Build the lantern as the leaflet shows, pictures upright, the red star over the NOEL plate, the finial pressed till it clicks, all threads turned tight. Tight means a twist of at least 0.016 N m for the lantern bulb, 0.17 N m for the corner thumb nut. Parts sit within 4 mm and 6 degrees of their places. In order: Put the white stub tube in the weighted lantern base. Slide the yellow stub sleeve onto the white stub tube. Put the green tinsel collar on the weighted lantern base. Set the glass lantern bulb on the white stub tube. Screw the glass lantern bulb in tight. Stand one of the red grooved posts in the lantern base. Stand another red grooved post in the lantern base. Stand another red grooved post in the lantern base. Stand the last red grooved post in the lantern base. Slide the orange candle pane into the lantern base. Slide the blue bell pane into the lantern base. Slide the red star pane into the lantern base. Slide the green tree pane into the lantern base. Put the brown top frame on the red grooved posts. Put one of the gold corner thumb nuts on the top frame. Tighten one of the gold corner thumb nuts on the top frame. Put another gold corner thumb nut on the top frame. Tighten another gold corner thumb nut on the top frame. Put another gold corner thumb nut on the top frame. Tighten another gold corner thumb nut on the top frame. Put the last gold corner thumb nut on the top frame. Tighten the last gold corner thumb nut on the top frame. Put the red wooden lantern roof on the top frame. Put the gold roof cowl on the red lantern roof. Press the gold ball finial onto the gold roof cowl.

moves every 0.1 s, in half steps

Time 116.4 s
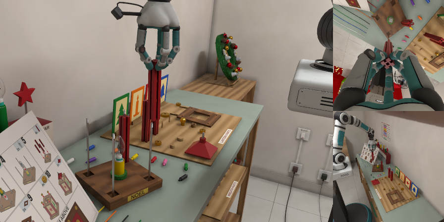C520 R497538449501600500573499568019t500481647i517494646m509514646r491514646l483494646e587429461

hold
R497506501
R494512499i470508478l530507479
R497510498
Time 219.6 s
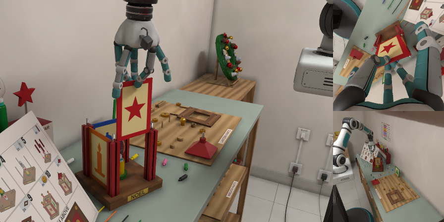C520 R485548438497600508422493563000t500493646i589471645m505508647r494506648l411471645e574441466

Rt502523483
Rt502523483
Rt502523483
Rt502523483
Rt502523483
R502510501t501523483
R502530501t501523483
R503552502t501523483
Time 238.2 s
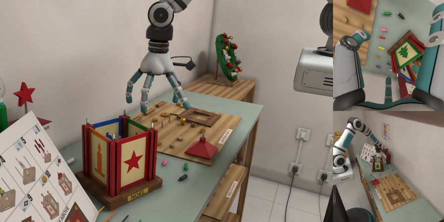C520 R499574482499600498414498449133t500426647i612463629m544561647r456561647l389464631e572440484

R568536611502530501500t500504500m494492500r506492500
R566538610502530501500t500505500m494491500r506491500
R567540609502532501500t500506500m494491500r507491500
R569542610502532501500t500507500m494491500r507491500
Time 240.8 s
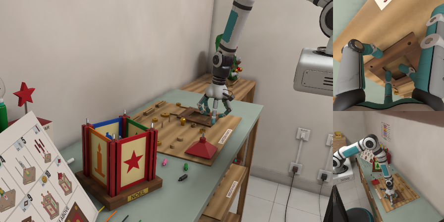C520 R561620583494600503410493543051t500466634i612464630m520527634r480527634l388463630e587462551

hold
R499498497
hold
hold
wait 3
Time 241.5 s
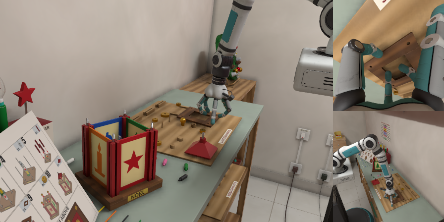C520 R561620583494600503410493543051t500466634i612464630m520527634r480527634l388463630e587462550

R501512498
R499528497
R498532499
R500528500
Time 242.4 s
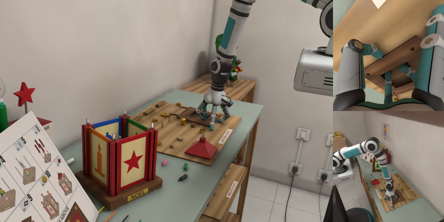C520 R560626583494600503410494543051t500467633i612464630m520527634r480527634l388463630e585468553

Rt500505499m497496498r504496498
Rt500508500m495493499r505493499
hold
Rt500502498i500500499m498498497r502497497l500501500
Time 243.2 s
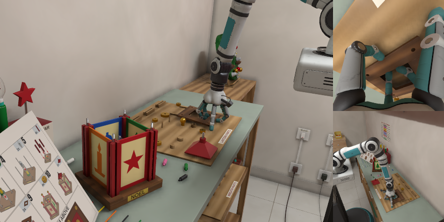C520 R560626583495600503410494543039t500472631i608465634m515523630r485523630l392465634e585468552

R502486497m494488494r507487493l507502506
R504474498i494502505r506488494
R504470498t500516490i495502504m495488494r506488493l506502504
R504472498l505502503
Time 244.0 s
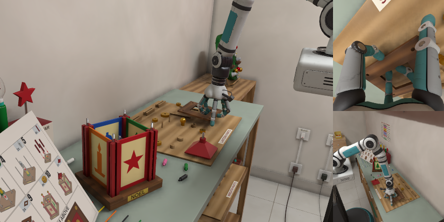C520 R560620582494600503410494543038t500472632i600468640m514522631r485522631l406470643e586463550

hold
R503498499m496487493l503500501
hold
hold
Rm496487493r504486492l502501501
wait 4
Rt500517489m497487494r503486493
hold
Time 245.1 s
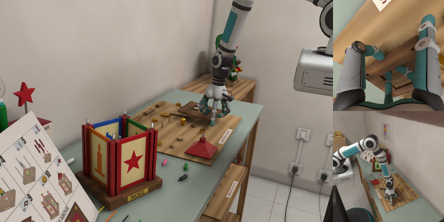C520 R561620582494600503410494543038t500472632i600468640m515522631r485522631l410471645e587463550

hold
R498472492
R491448480500502500500
R474440447500504500500
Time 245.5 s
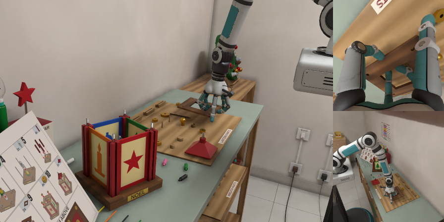C520 R559614580494600503411494544038t500472632i600468640m515522632r485522632l410471645e587458548

R458450411498506499500t500517488m498486493r503486492
R446456392498508499500
R444458389498508499500
R444458389498508499500
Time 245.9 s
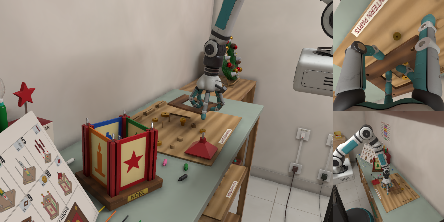C520 R547604557496600502413495549038t500472632i600468640m515521632r485522632l410471645e581449533

R444456389498508499500
R445456387497508498500
R444454389497508498500m498487493r502486492
R444456389497508501500
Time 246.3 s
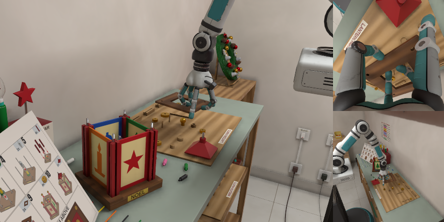C520 R535595533498600502416497555038t500472632i600468640m515521632r485522632l410471645e577442516

R444454389497508501500
R445454390497508498500
R443454390497508498500
R443454390497508501500m499487494r501486493
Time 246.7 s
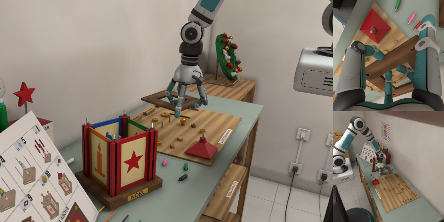C520 R522586510499600501420499560038t500472632i600468640m515521632r485522631l410471645e576437500

R444452391497508501500
R444450391497508498500
R444452391497508498500
R443460390498508499500
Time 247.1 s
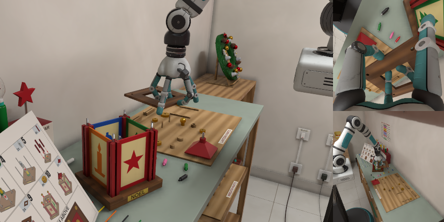C520 R511577489500600500423500564038t500471632i600468640m515521632r485521632l410471645e577436488

R442466388498510499500
R443474386497510501500
R443478386497508501500
R443482386497508498500
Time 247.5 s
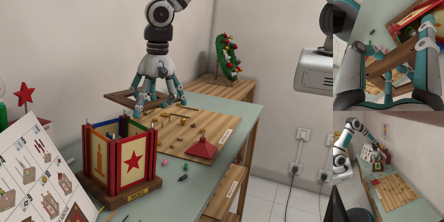C520 R496571462501600499428501569038t500471632i600468640m515521632r485521632l410471645e572440477

R442486388497508498500m500487494r500486493
R446498392498508499500
R453510404499508502500
R471530440499504502500
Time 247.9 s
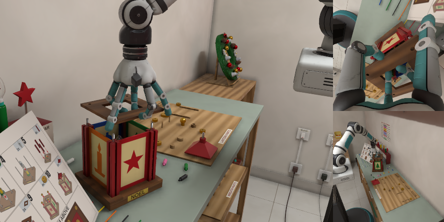C520 R484572440502600499432503574038t500471632i600468640m516521632r484521632l410471645e565451467

R489542479
R502530501
hold
hold
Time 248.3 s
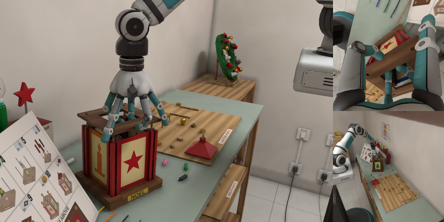C520 R484578439502600498432503574038t500471632i600468640m516521632r484521632l410471645e562456465

Rt500517487m501487495
hold
hold
R503496502
R505496503r499486494
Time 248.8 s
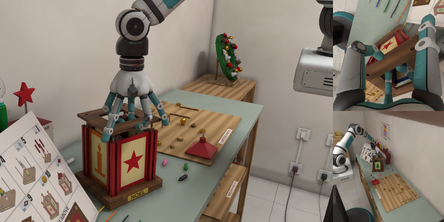C520 R484578439502600498432503574039t500471632i600468640m516521632r485521632l410471645e562456465

hold
hold
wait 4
R503500502
R503502502501500503500
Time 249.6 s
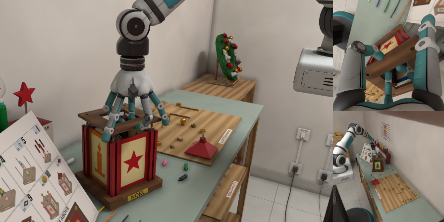C520 R484578439502600498432503573039t500471632i600468640m516521632r484521632l410471645e562455465

hold
R502498501501500503500
hold
hold
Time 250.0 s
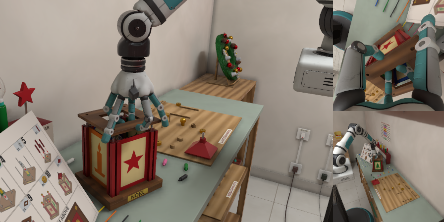C520 R484578439501600499432502574039t500471632i600468640m516521632r484521632l410471645e563455465

hold
hold
Rm502487495r498485494
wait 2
R504498500
R504500500
R504504500
R503508502
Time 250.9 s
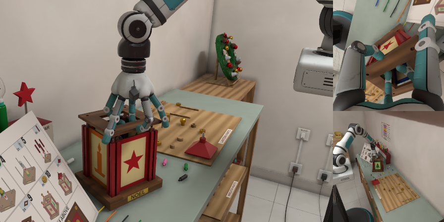C520 R484579439501600499432502574039t500471632i600468640m516521632r484521632l410471645e562456465

hold
R502500501
hold
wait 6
R502500501
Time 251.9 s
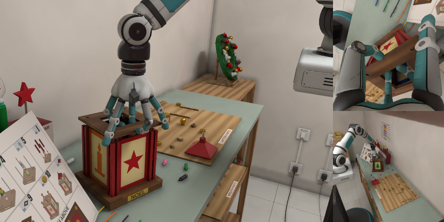C520 R484580439501600499432502574039t500471632i600468640m516521632r484521632l410471645e562456465

R502502501
R502506501
R502510501
R503514502
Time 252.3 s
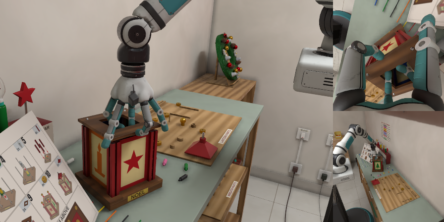C520 R484582439501600499432502574039t500471632i600468640m516521632r484521632l410471645e561457465

R503512502
R503506502
hold
hold
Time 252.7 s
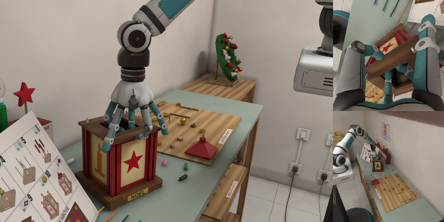C520 R484584439501600499432501574039t500471632i600468640m516521632r484521632l410471645e561458465

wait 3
Rt500510494m500495498r501494497
Rt500499500m500499500r500499500
Rm501500500r499500500
Rm501500500r499500500
Rt500501501m501501500r498501500
Rt500500502m501501500
Rt500493508i501500499m504504501r496504501l498499499
R503496499t500492507i506498495m506507505r494507505l491497495
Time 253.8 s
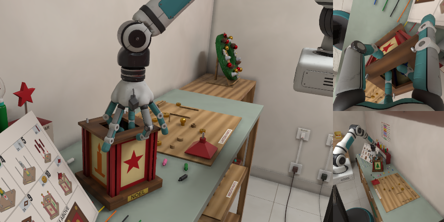C520 R484584439501600499432501574045t500467636i600468640m518524633r482524633l410471645e561458465

R503482499i505498496r495506505l483495489
R504464500t500500499i512496490m502504503r498503503l482494488
R503446502t500499500m500501501
R503438502t500502497i508497494r501500500l492497493
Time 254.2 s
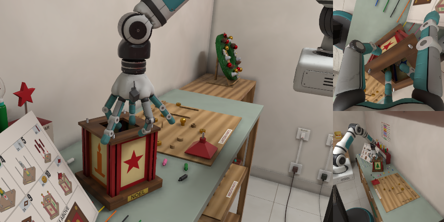C520 R484578439501600499432501574058t500463639i606466636m522530637r478529637l391465633e563455465

R502444501t500502497
R502460501t500502498i504499497l498499498
R502478501i504499496l498499498
hold
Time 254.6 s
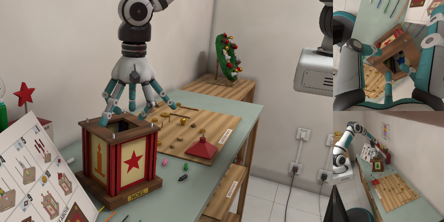C520 R484569439501600499432501574056t500464637i611464631m522529637r479529637l390464632e566451466

Ri502499498l497500497
Ri502499498
Rt500499500i504499497l497499497
Rt500493504i498501501m504505504r496505504l501500500
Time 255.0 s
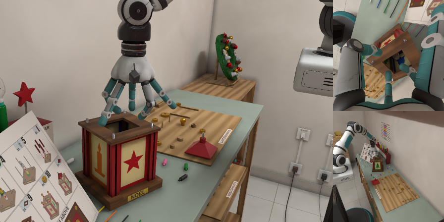C520 R484569439501600499432501574057t500464637i612464630m522529637r479529637l390465632e566451466

Rt500476511i489504509m513519511r486519511l509503507
Rt500461511i479507514m521530511r478530511l518506512
Rt500458505i479507512m526536505r474536505l520506511
Ri487504506m519526499l512504505
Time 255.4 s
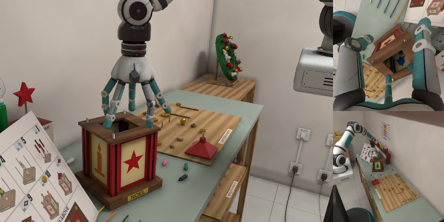C520 R484569439501600499432501574128t500427650i592470645m542557650r458557649l408470645e566451466

Ri493502502m511515497r489515497l507502502
Rt500492498
Rr498503499
hold
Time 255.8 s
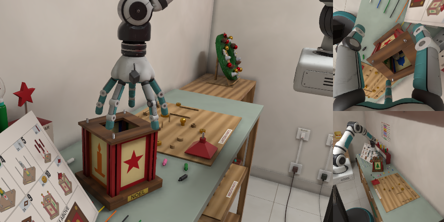C520 R484569439501600499432501574158t500411647i585472647m552572647r448572647l415472647e566451466

R506498513500498500500t500509500i497501500m499498500r502497500l503501500
R510498537500492500500t500513500i494502500m496495500r505494500l506502500
R515498568500484500500t500512500i491503500m495492500r506492500l509503500
R523498598500478500500t500508499i490503499m494492499r506492499l509503499
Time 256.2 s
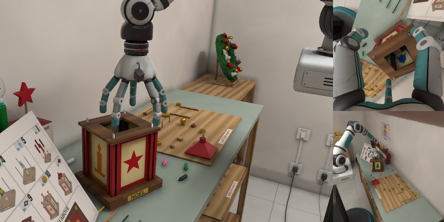C520 R486569446501600499428501569146t500422647i579474647m549567647r452566647l421474647e567448469

R527500617500474500500t500506500i490503500m494492500r506491500l510503500
R528506624499472502500i490503500m494492500r506491500l510503500
R527514626500470500500t500504500i490503500m494491500r506491500l510503500
R527518626500470500500t500505500i490503500m493491500r507491500l510504500
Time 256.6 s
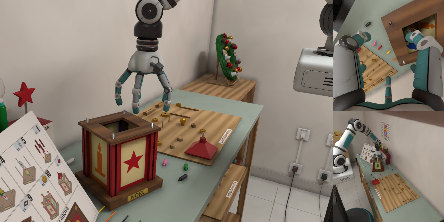C520 R491571472501600498415502553125t500428647i567478647m541557647r459556647l433478647e569443481

R526520623502470501500t500506500i490503500m494491500r507491500l510504500
R528522624502472501500t500507500i490503500m493491500r507490500l510504500
R528526624502472501500t500508500i489504500m493491500r507490500l511503500
R528528624500472500500t500508500i489504500m493491500r507490500l511503500
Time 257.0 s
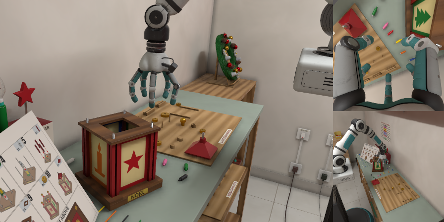C520 R497576499500600498406501533102t500436647i555482647m534546647r467545646l445482647e570443493

R526528623500470500500t500508500i489504500m493491500r507490500l511503500
R526530623502470501500t500508500i489504500m493490500r507490500l511504500
R527532622502472501500t500509500i489504500m493490500r507490500l511504500
R525532621502472501500t500510500i489504500m493490500r506492500l512504500
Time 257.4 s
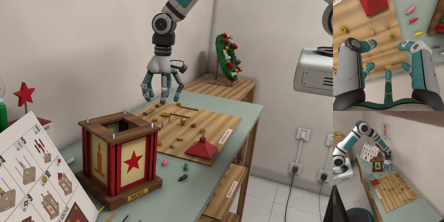C520 R502583525501600498401501512076t500446647i542487647m525535647r476533647l458486647e569446506

R524532622502472501500t500511500i494502500m497495500r503496500l506502500
R526530623502470501500t500511500i494501500m497495500r502497500l506502500
R528528624502470501500t500511500i496501500
R527528622502472501500t500503499i494502498m496495498r503496499l506502498
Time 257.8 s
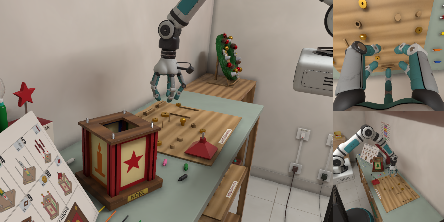C520 R507590551500600498400500490058t500460647i534489647m521529647r479529647l466489647e569453520

R527530622502472501500t500510497i484505494m490487494r510487495l516505494
R526530623502472501500t500503500i500500499m500501500r501500500l501500500
R526530623502472501500t500503499i497501499m499498499r502498499l503501499
R526530623503470499500t500499502i508498503m505507503r495507503l492497503
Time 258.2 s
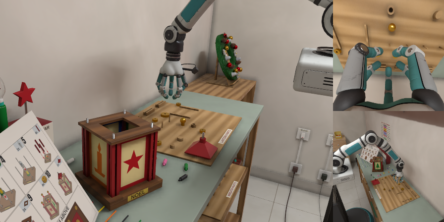C520 R513597578500600498405500470046t500466646i528491645m517524645r483524645l472491645e571463535

R526528623503470499500t500500501
R525528621502472501500
R525528621502472501500r499501500
R526526623502470501500
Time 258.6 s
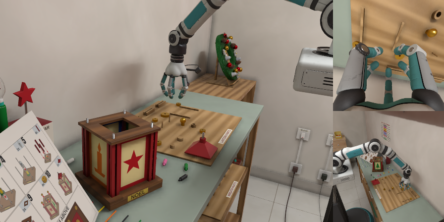C520 R518603601501600499412500452053t500466647i532490646m520528647r480528647l468489647e574477548

R524524618502472501500
R522522607502476501500
R519526591503478502500
R513534559502486501500
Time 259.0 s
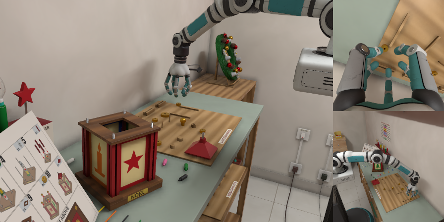C520 R523609627500600499425500434053t500466647i533490647m520528647r480527647l467489647e579498557

R507538527502494501500
R503524507
hold
hold
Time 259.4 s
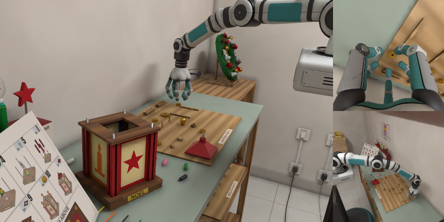C520 R524615631500600499427500432053t500466647i533490647m520528647r480527647l467489647e580507558

R499498497
hold
hold
hold
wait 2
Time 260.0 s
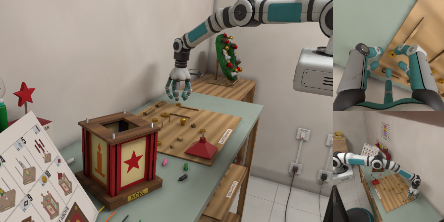C520 R524615631500600500427500432053t500466647i533490647m520528647r480527647l467489647e580507558

hold
R500498496
hold
hold
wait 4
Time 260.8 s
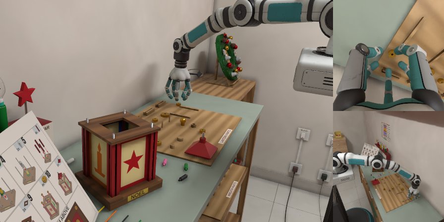C520 R524615631500600500427500432053t500466647i533490647m520528647r480527647l467489647e579507558

R501514498
R498530499
R499538497
R501530498
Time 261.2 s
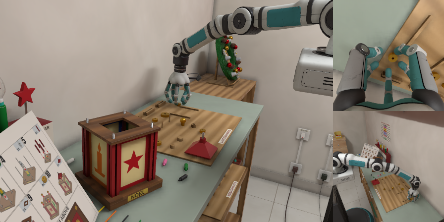C520 R524621631500600499427500432053t500466647i533490647m520528647r480527647l467489647e580515558

R501516498
R501504498
hold
hold
Rt500502500i498500500m499498500r501499500l502501500
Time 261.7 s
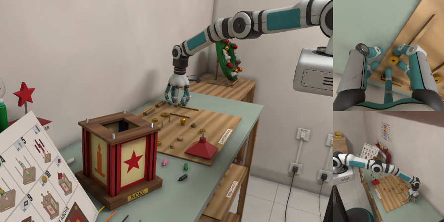C520 R523623631500600500427500432053t500466647i533490647m520528647r480527647l467489647e580519557

Rt500506500i495501500m497496500r503496500l505502500
Rt500509500i492502500m495493500r505493500l508503500
Rt500511500i490503500m494491500r506491500l510503500
Rt500511500i489504500m493490500r507490500l511504500
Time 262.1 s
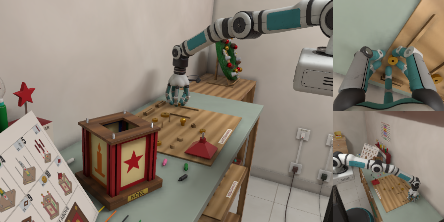C520 R523623631500600500427500432034t500476647i525492647m515521647r485520647l475492647e580518557

Rt500506500i492503500m494491500r504494500
Rt500506500i502500500m501501500r503495500l506502500
Rt500502499i497501498m498498498r502498498l503501498
Rt500506496i491503495m494492494r505493495l508502495
